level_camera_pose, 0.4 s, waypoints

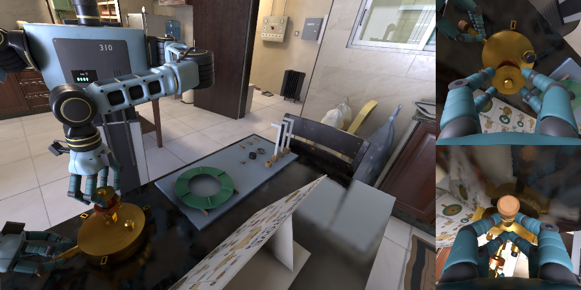R -350 484 282, 69 63 36, -66 34 67, 14, tips 18 -16 130, 19 15 130, -19 5 130, -19 -5 130. L -261 358 355, 0 100 0, 17 0 98, 40, tips 19 28 131, 19 -28 131, -19 -27 130, -19 27 131. Base. Camera 1302, 3 51 86, 100 -5 0
R412621320569563536434534567014t500500500i500500500m500500500r500500500 L435589339500600500517500598040t500500500i500500500m500500500r500500500 B500500500

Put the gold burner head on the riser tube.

R412621320569563536434534567000t500514494i499480491m500479488r500522488 L435590339500600500561500580039t500501500i500499500m500499500r500501500
